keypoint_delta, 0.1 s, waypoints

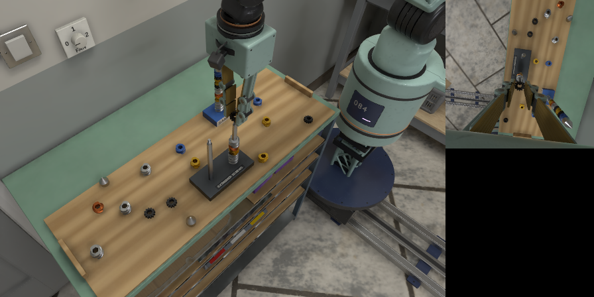R 35 616 576, 0 100 0, -69 0 72, 28. Camera 858, 0 80 60, 100 0 0

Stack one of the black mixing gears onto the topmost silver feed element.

R500539500494500506504500495
